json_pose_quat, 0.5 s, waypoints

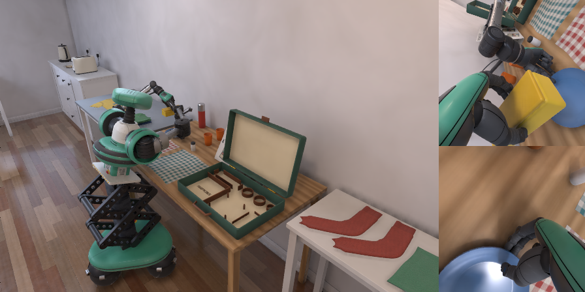R 552 170 22, 1 57 -82, -1 -82 -57, 18, tips 15 30 124, 23 63 125, 6 62 124, -10 40 66, -22 39 60. L 575 306 186, 39 -18 -90, 4 98 -18, 55, tips 16 -11 125, 24 -81 126, 6 -82 125, -10 -42 56, -22 -42 51. Base. Camera -482 -1553 973, 56 69 -47, 77 -64 -1
{"right": {"position": [0.552, 0.170, 0.022], "rotation": [0.300, -0.954, 0.005, -0.004], "gripper": 0.018, "thumb": [0.015, 0.030, 0.124], "index": [0.023, 0.063, 0.125], "middle": [0.006, 0.062, 0.124], "ring": [-0.010, 0.040, 0.066], "little": [-0.022, 0.039, 0.060]}, "left": {"position": [0.575, 0.306, 0.186], "rotation": [0.199, 0.004, 0.976, -0.091], "gripper": 0.055, "thumb": [0.016, -0.011, 0.125], "index": [0.024, -0.081, 0.126], "middle": [0.006, -0.082, 0.125], "ring": [-0.010, -0.042, 0.056], "little": [-0.022, -0.042, 0.051]}, "base": [0.000, 0.000, 0.000]}

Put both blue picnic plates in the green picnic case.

{"right": {"position": [0.552, 0.172, 0.019], "rotation": [0.303, -0.953, 0.004, -0.004], "gripper": 0.005, "thumb": [0.015, 0.038, 0.124], "index": [0.023, 0.055, 0.125], "middle": [0.006, 0.061, 0.125], "little": [-0.021, 0.039, 0.060]}, "left": {"position": [0.576, 0.307, 0.186], "gripper": 0.041, "thumb": [0.016, -0.036, 0.121], "index": [0.023, -0.069, 0.124], "middle": [0.006, -0.070, 0.123], "ring": [-0.011, -0.042, 0.056], "little": [-0.021, -0.042, 0.051]}}
